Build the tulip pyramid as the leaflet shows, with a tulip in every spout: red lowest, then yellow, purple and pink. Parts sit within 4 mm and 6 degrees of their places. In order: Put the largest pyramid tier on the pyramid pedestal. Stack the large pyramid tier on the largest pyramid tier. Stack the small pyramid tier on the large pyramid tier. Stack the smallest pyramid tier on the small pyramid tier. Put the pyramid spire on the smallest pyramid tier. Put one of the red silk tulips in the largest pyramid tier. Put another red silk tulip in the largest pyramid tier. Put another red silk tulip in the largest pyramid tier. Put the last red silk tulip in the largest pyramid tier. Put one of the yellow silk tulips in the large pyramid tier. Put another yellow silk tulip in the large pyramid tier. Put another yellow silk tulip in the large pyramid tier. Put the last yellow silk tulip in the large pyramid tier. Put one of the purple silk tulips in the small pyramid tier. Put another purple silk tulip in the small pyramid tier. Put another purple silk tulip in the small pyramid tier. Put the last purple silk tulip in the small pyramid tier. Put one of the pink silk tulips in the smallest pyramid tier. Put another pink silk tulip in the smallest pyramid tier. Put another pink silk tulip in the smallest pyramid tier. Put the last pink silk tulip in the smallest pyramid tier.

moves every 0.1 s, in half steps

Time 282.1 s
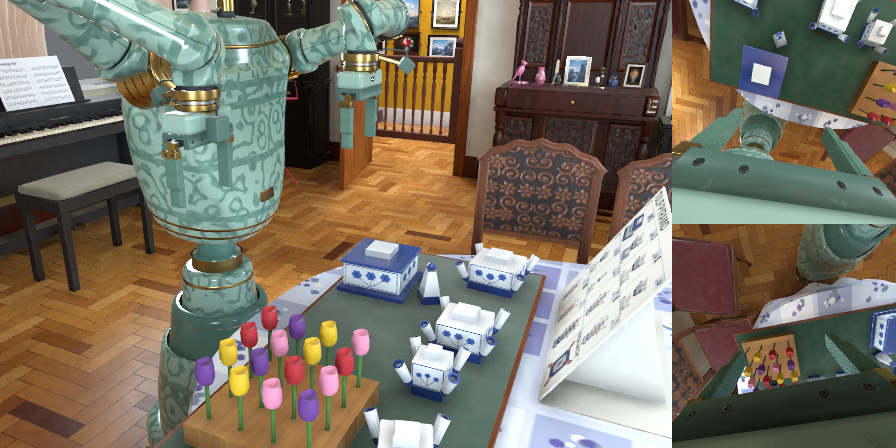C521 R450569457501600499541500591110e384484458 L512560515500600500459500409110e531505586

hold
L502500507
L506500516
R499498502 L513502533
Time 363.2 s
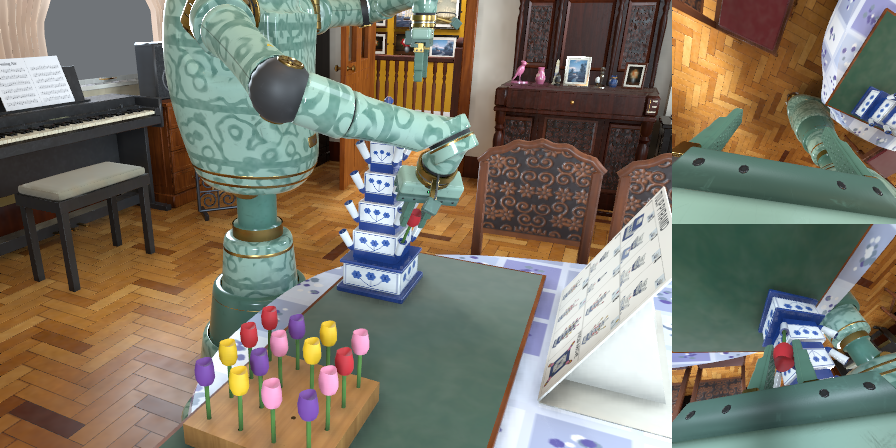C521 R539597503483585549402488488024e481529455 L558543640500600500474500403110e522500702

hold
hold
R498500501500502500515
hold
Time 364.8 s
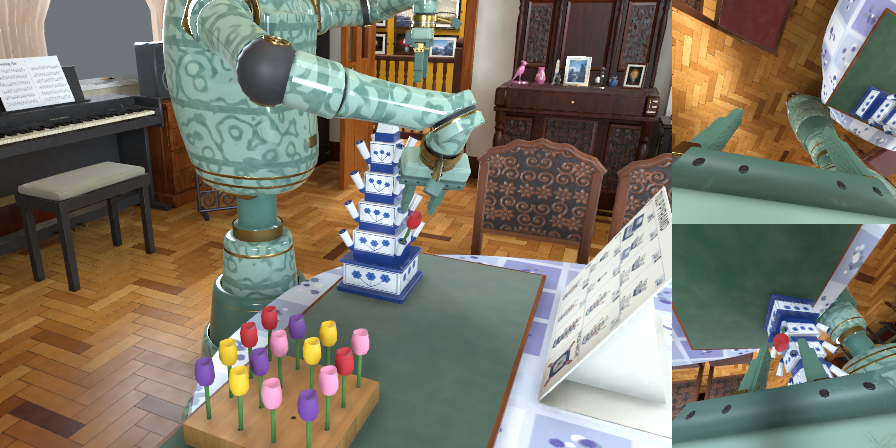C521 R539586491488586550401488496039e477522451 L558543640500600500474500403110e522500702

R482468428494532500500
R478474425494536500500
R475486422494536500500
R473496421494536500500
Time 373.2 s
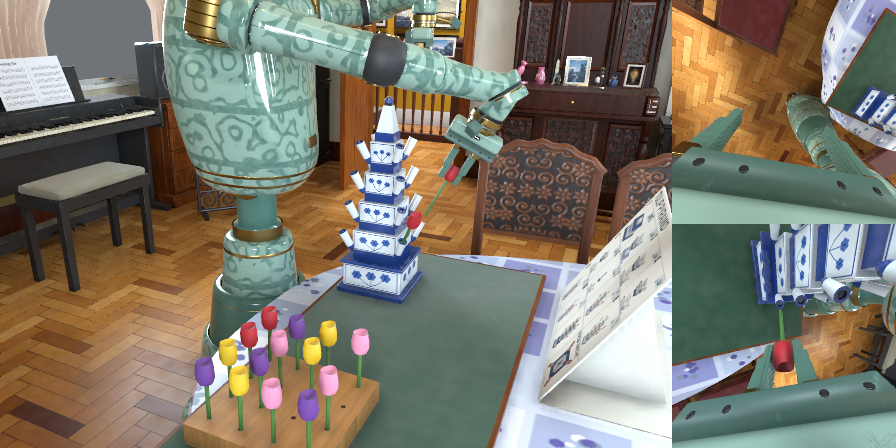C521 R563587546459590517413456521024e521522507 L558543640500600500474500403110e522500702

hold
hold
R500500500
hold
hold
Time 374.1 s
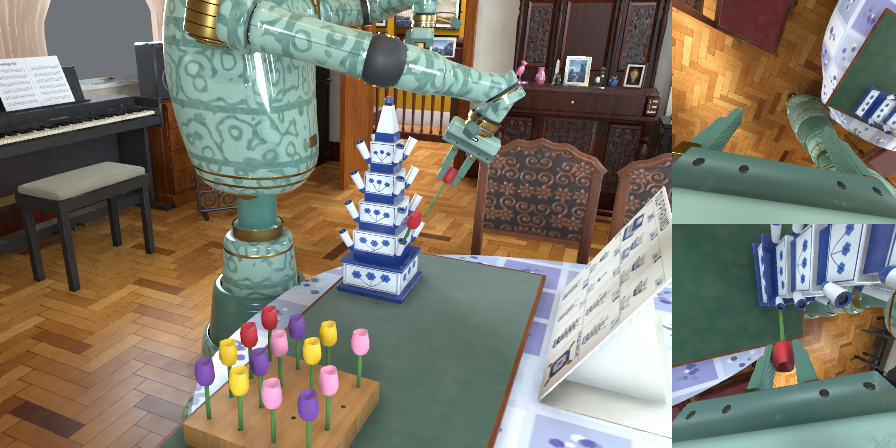C521 R562588545460590516412457521024e521522505 L558543640500600500474500403110e522500702

R491512495
R488516497
R487520496
R485524494
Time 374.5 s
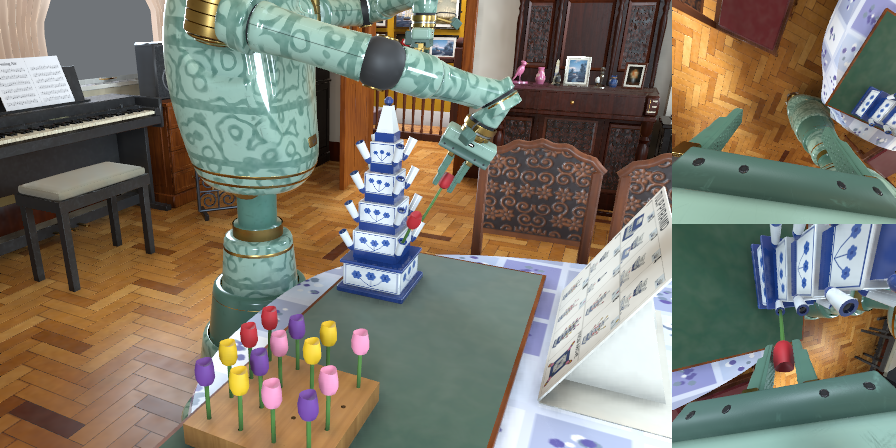C521 R560591544460590516412457521024e520523503 L558543640500600500474500403110e522500702

R485526494
R487524494
R488518497498500499500
R492510498
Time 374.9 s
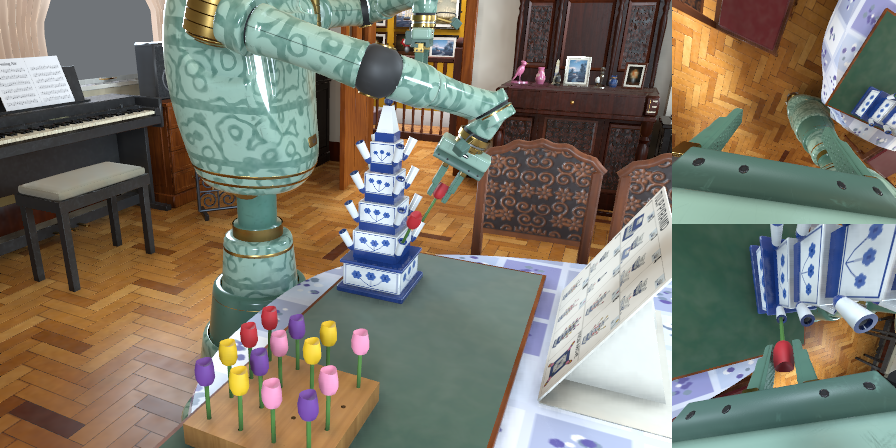C521 R557596543460590515412457521024e519526501 L558543640500600500474500403110e522500702

R496504499
hold
hold
R498502499
hold
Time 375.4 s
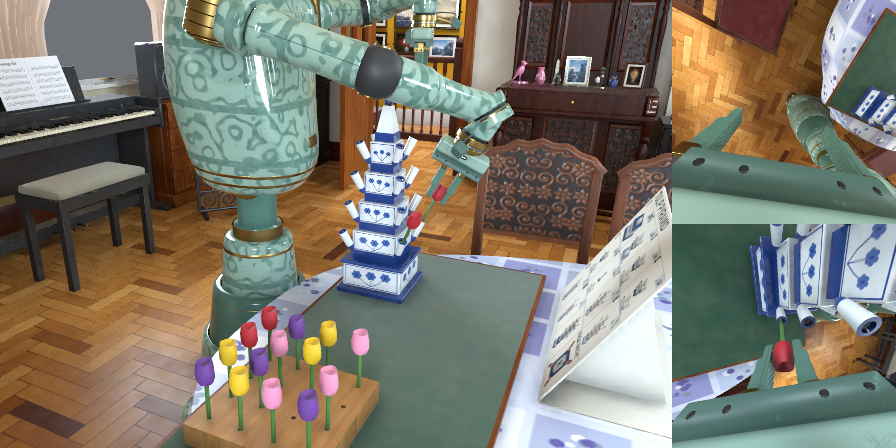C521 R557597543460590515412458521024e518526500 L558543640500600500474500403110e522500702

R498502499
R498500499500500500515
hold
hold
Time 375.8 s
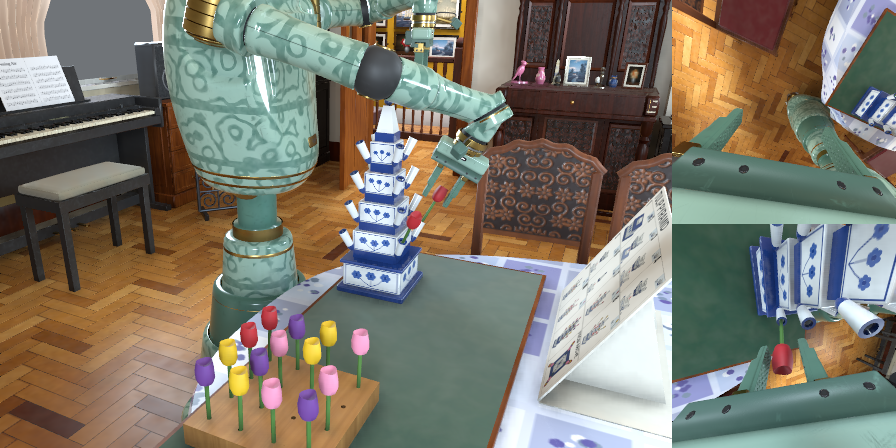C521 R557597543460590515412458521039e518527500 L558543640500600500474500403110e522500702

hold
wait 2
R506492502
R512482503
R517470507
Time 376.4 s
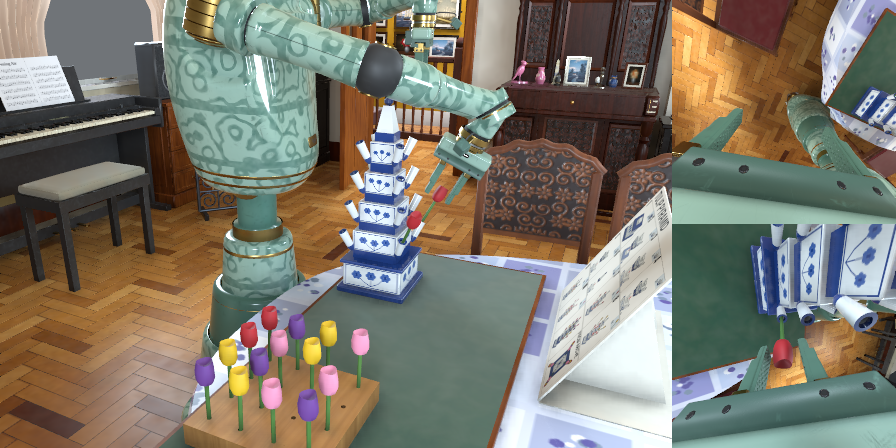C521 R558595543460590515412458521039e519526501 L558543640500600500474500403110e522500702

R521464506
R514468494
R505476476500498500500
R492480450501496498500
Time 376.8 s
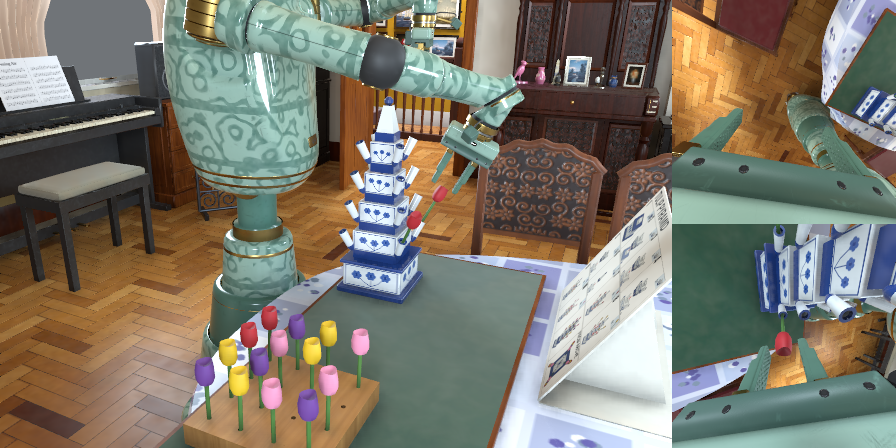C521 R561589540460590515412458520039e520522502 L558543641500600500474500403110e522500702

R482482428501492498500
R475484409501488498500
R469484399501486498500e466482417
R464486396503486497500e459480413
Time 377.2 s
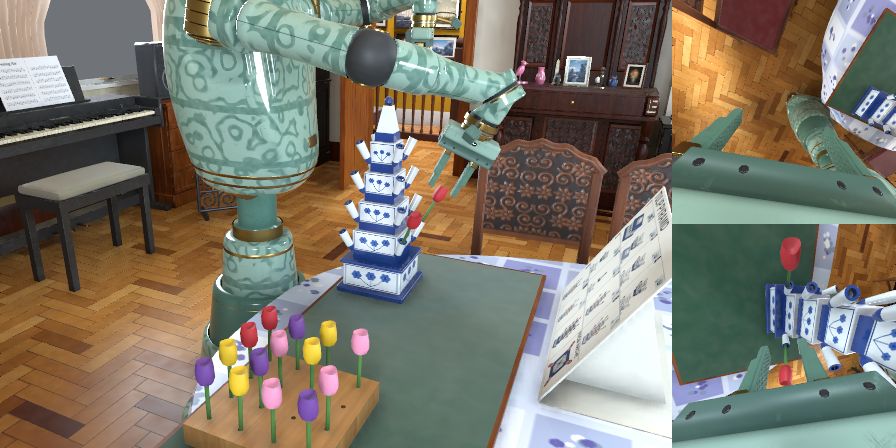C521 R555585521461591512409460512039e515519485 L558543640500600500474500403110e522500702

R458490396503484497500
R453492399501486496500
R450494402502488494500
R442500406502488492500
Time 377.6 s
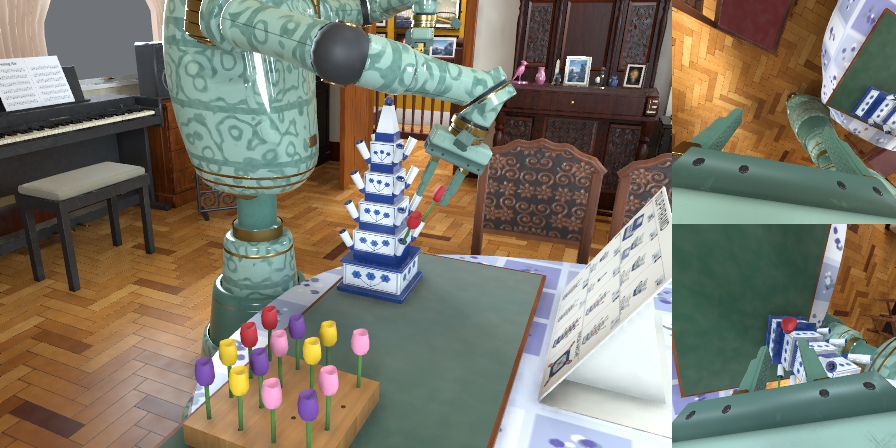C521 R546584500464593510407464503039e503517468 L558543640500600500474500403110e522500702

R434506412503488490500
R427510420503490490500
R422516425501490488500
R420524433502492486500
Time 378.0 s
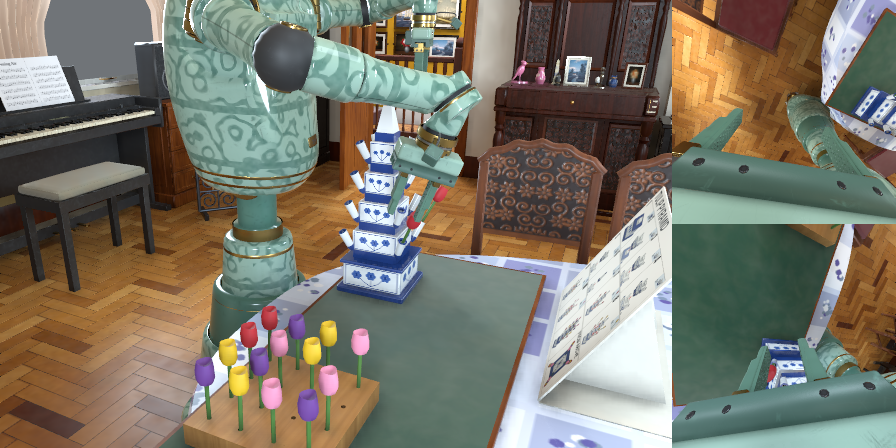C521 R530587483472595509404472494039e483517453 L558543640500600500474500403110e522500702

R420532439505492485500
R426540441505494485500
R431544442503494484500
R444544448503496484500
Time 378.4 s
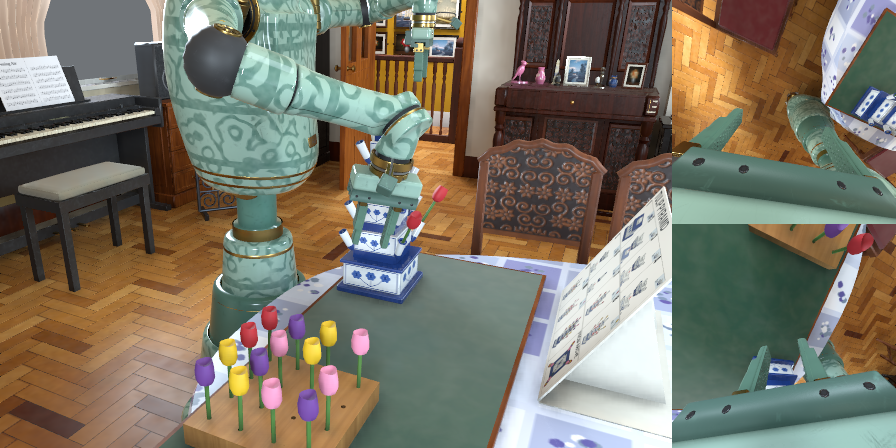C521 R515596471482598511402484489039e461518445 L558543640500600500474500403110e522500702

R457542454501498488500
R470534462500498492500
R479528471
R487520481
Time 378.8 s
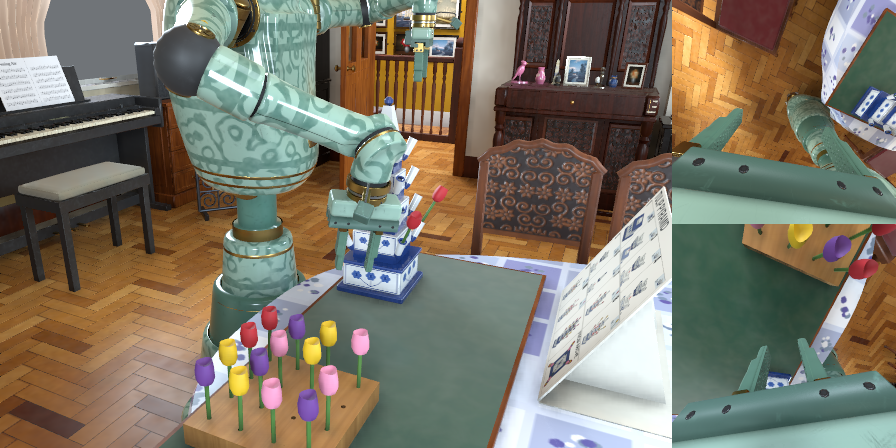C521 R509603463487599511401489488039e452518444 L558543640500600500474500403110e522500702

R491512487
R496506493
R497502497
hold
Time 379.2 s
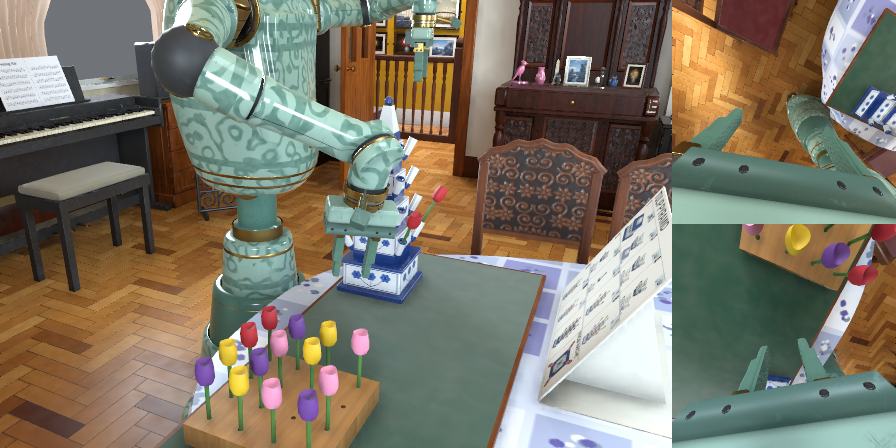C521 R508605462487599511401489488039e451518444 L558543640500600500474500403110e522500702

hold
hold
B496499502
B484498508
B469496517
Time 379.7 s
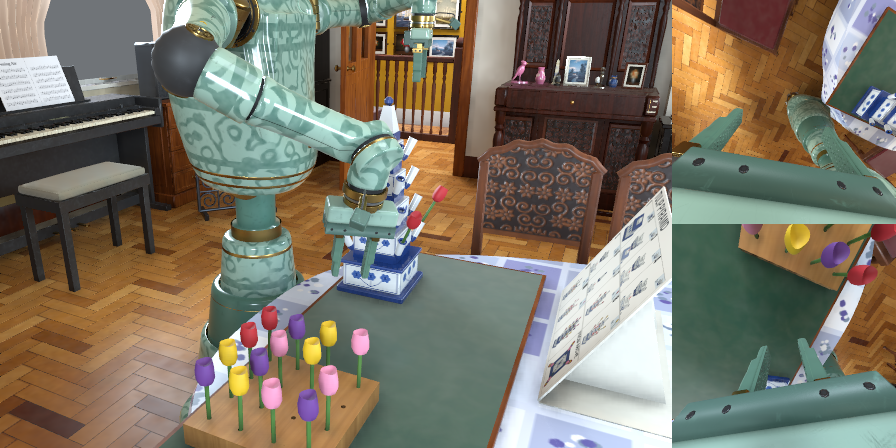C521 R508605462487598511402488487039e450518444 L556543641500600500475500403110e518500703

B456494523
B450493527
B449493527
B456493523
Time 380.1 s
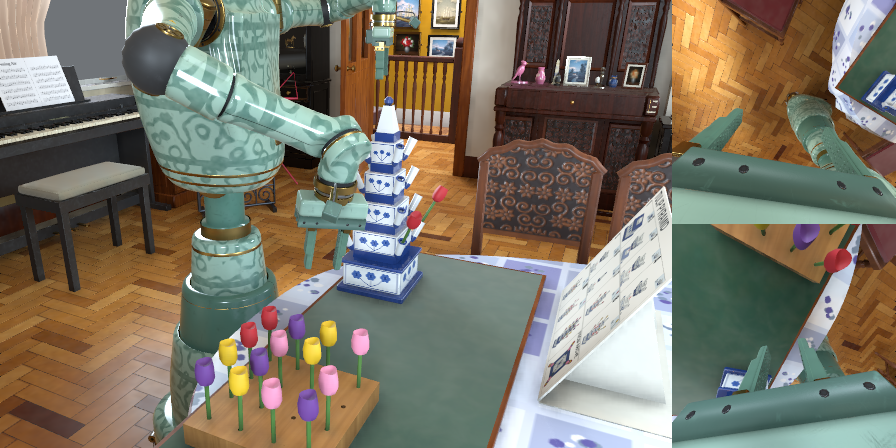C521 R495604469487599510403489480039e440518446 L530543652501600500482500402110e489500710

R504502499 B468495516
B485498508
hold
hold
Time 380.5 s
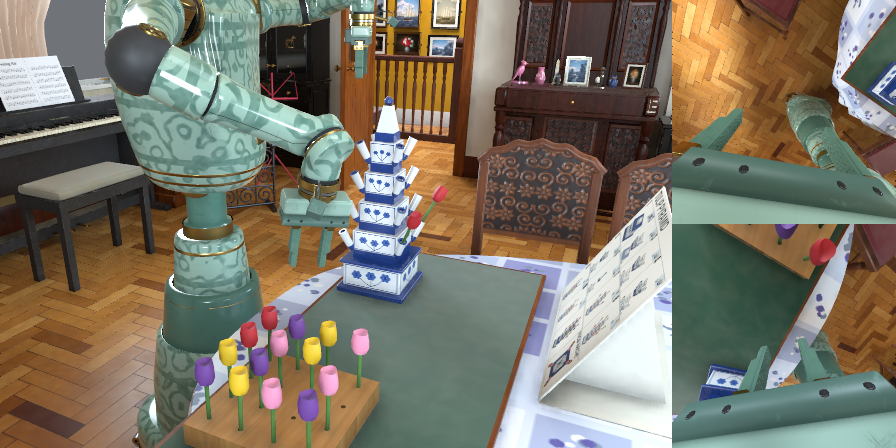C521 R490605471486599509403489477039e436518447 L519543655501600500485500401110e476500712

hold
hold
R490498491
R489498480501498498500
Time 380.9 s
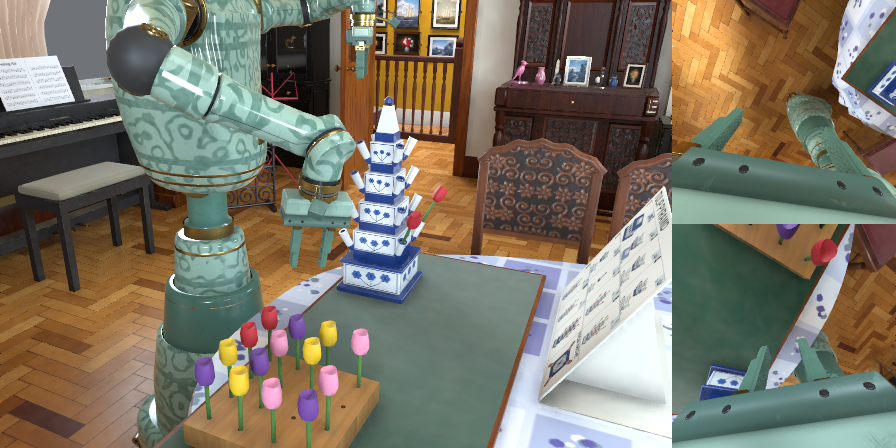C521 R490605471486599509403489477039e435518447 L520543655501600500485500401110e477500712

R480498463499494496500
R468498445500492494500
R459500427501490490500
R458502417503490488500
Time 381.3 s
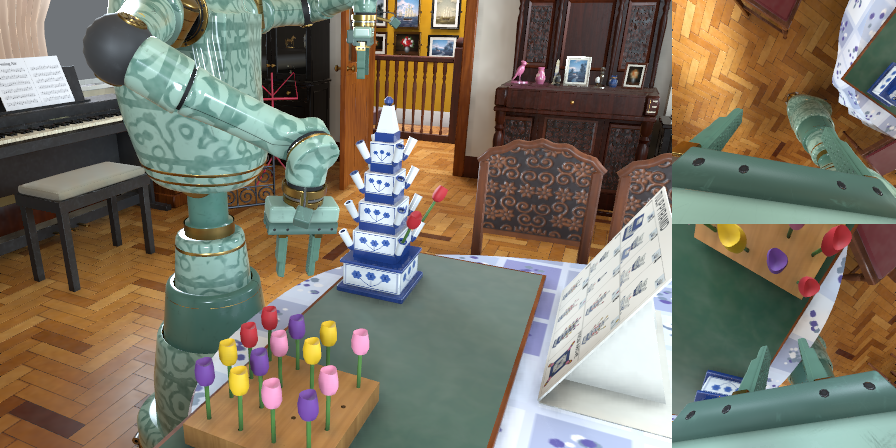C521 R484605460490599509404493471039e427514445 L520543655500600500485500401110e477500712

R461504420503492490500
R466504432502494492500
R473506448502496494500
R480510463501498496500
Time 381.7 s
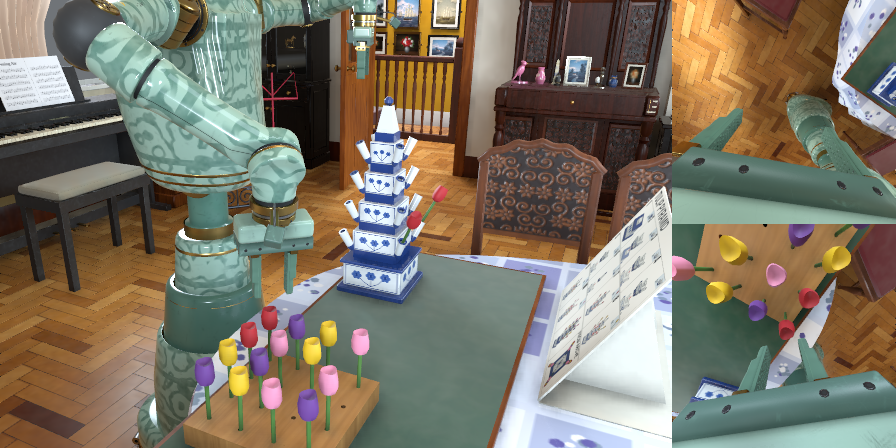C521 R477606445496599511406499467039e420510445 L520543655500600500485500401110e477500712

R489514480
R496514493
R500510500
R500506500500500500500
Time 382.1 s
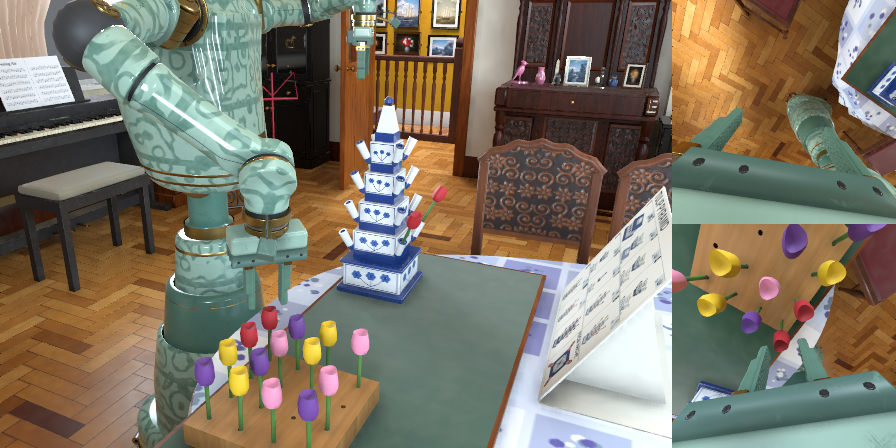C521 R476609442496599511406500466039e420511445 L520543655500600500485500401110e477500712

hold
hold
hold
R501502504
R502506507499500502500
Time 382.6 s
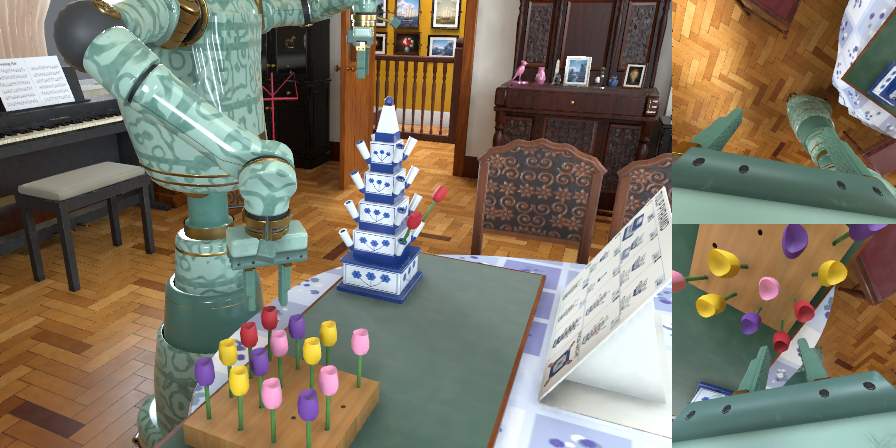C521 R476609443496599511406500466039e420511445 L520543655500600500485500401110e477500712

R502512507
R503516505499500502500
R501528502499500502500
R499536502
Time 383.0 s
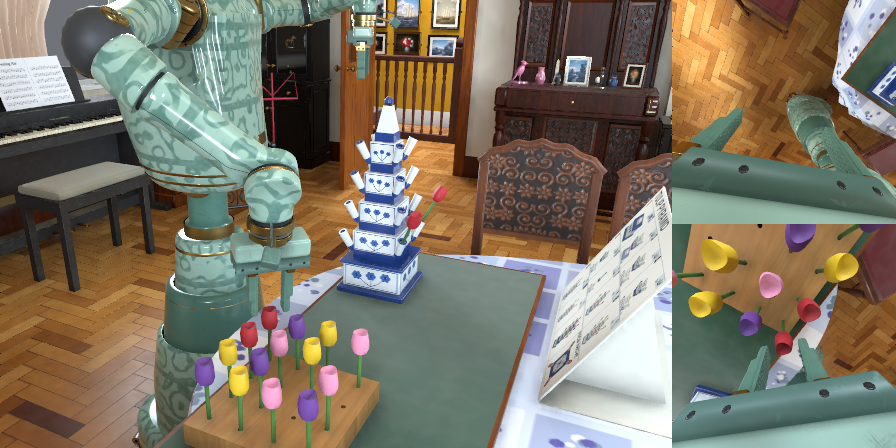C521 R476613444495599511406499466039e423513445 L520543655500600500485500401110e477500712

R498534499
R498524499
R498512499
hold
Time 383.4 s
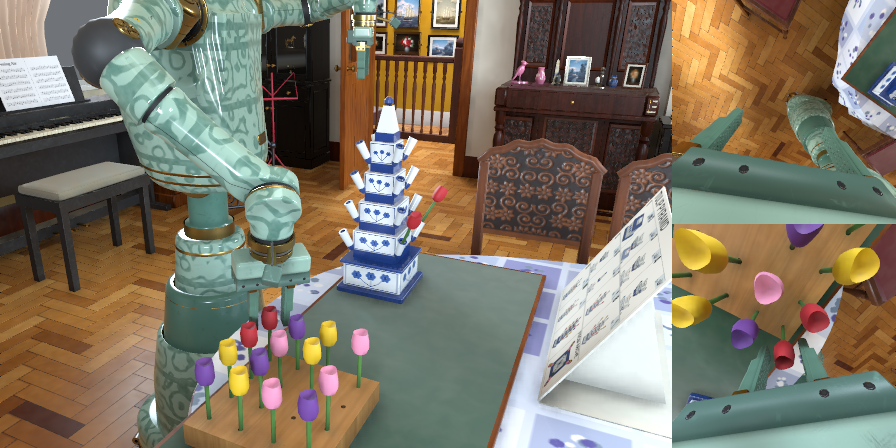C521 R476619444494599511406498466039e425516445 L520543654500600500485500401110e477500712

hold
R500498500500500500481
R500500500
hold
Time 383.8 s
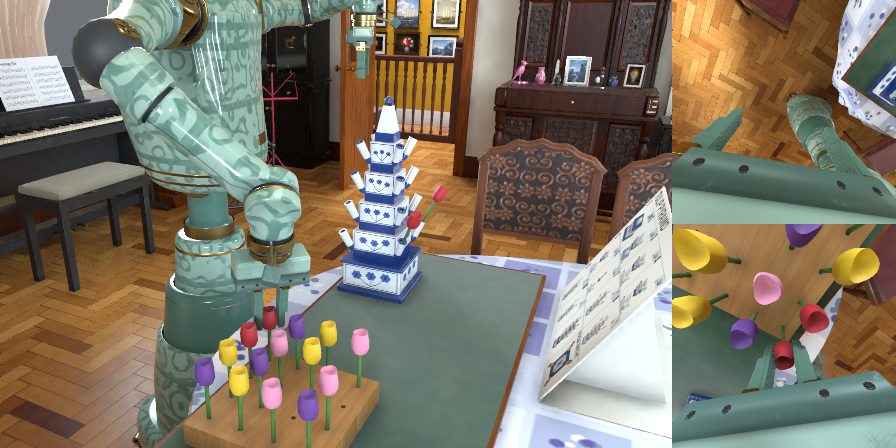C521 R476619444494599511406498466024e425516445 L520543655500600500485500401110e477500712

hold
hold
R500500500500500500495
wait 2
R499490502
R499476502
R500452500
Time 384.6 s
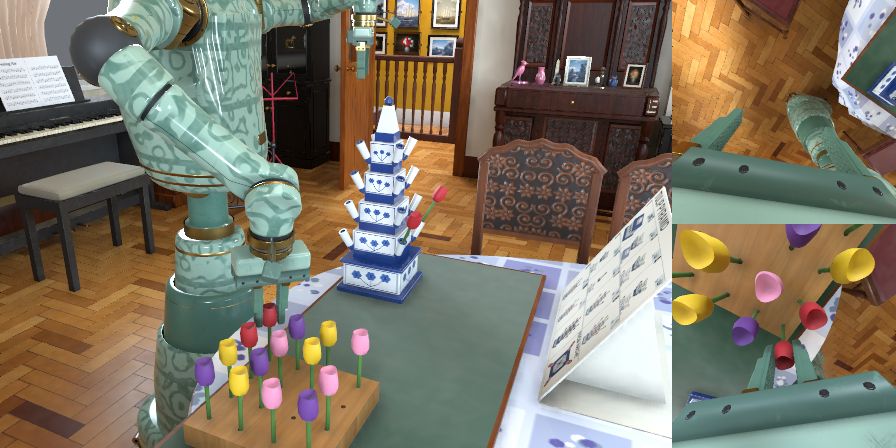C521 R476617444494599511406498466024e424515445 L520543654500600500485500401110e477500712

R501432502
R504420516
R505420533
R510428557498498501500
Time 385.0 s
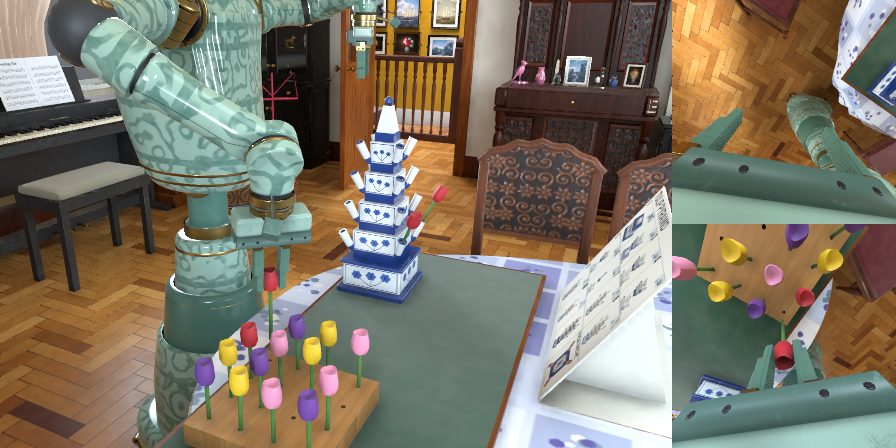C521 R477601447495599510406499466024e418508445 L520543655500600500485500401110e477500712

R512438579494496500500
R516448596492496500500
R517458605492498500500
R518468609490496499500
